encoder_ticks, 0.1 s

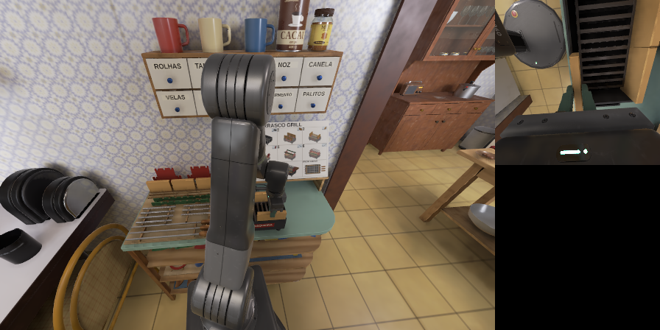R joints 30 28 113 0 40 69, 331 -227 145, 0 0 -100, 99 -15 0, 15. Torso joints 494. Base. Camera -84 -21 749, 77 -18 -61, -23 -97 0
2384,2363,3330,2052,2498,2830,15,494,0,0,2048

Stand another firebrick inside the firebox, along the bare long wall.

2384,2390,3335,2052,2466,2831,0,494,0,0,2048
